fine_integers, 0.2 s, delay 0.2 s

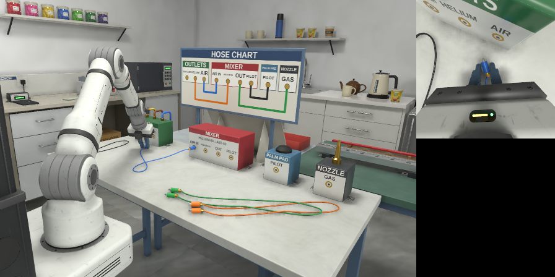R 701 312 16, 41 14 -90, 32 -95 0, 19. Base. Camera -392 -636 450, 85 46 -27, 49 -87 2
70066,31203,1565,-29527,-4911,-6799,1910,0,0,0

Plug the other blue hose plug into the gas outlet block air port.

69975,31225,1798,-29527,-4918,-6801,33,9,0,0
